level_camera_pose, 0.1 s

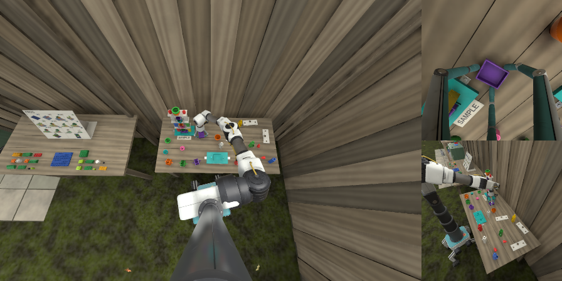R -97 1289 560, 0 100 0, 14 0 -99, 67, tips 0 -40 200, 35 20 200, -35 20 200. Base. Camera 1308, 0 93 36, 100 0 0
R476822390500600500514500401067t500500500i500500500m500500500 B500500500

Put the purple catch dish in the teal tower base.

R476822390500600500514500401046t500513498i485491497m515491497
